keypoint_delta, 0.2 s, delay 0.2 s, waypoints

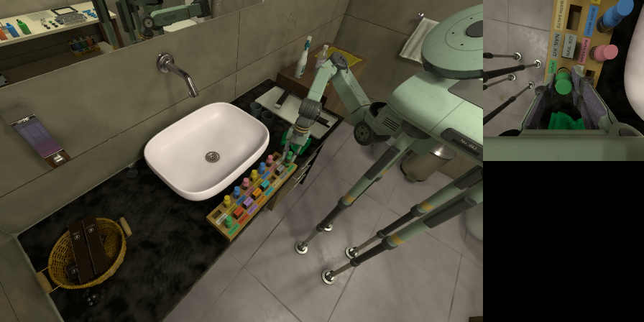R 276 767 647, -11 98 -18, -86 0 51, 27. Base. Camera 864, 6 78 62, 100 -7 0

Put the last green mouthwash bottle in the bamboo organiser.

R500504500496501502504501498 B500500500
